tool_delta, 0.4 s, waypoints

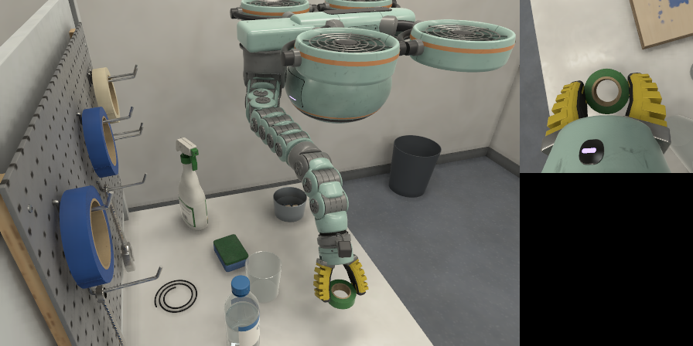R 168 644 525, 13 81 -58, -97 -1 -23, 56. Camera 736, 0 55 84, 100 0 0

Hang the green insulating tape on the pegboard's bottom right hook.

R559556400466525520490
